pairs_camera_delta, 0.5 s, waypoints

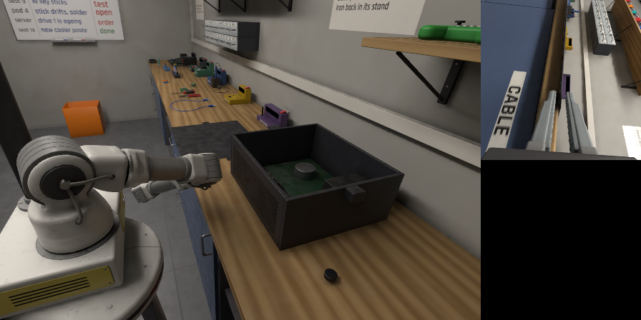R -260 14 1136, 42 -43 80, 3 -87 -49, 16. Camera 562, 3 -87 -49

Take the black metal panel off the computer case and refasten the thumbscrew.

position x=-7 y=+11 z=-62 rotation rx=-4.4 ry=-7.9 rz=-6.8 grip=+14
